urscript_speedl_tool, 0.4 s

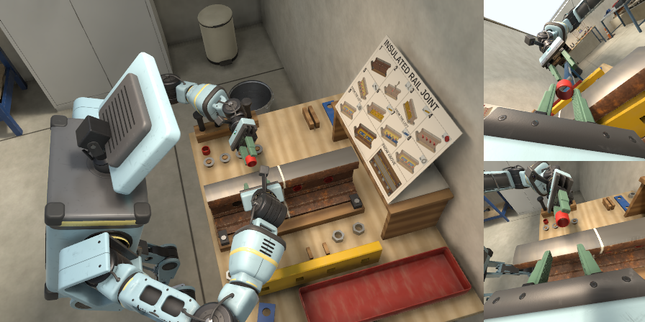R -81 1049 703, -19 58 79, 97 0 24, 49. L -98 1054 810, 25 1 -97, -50 86 -12, 32. Base. Camera 1316, -9 79 60, 99 12 0

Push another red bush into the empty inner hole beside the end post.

speedl(in_tool([0.000, 0.000, 0.000, 0.00, 0.00, 0.00]), a=5) # right
rq_move(142) # right
speedl(in_tool([0.000, 0.000, 0.000, 0.00, 0.00, 0.00]), a=5) # left
rq_move(214) # left
set_base([-0.119, 0.001, -0.008])
